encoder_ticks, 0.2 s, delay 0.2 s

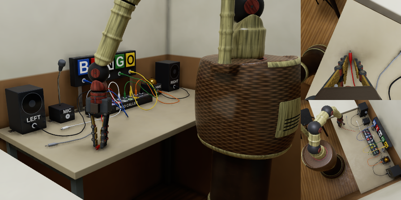R joints -53 37 57 64 13 22 -84, 348 468 802, -5 7 -100, 81 58 0, 21. Torso joints 388. Base. Camera -696 1089 1308, 73 -62 -27, -65 -76 0
1440,2464,2694,2771,2196,2299,1090,21,388,0,0,2048

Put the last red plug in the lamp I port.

1440,2471,2695,2767,2200,2292,1086,0,387,0,0,2048
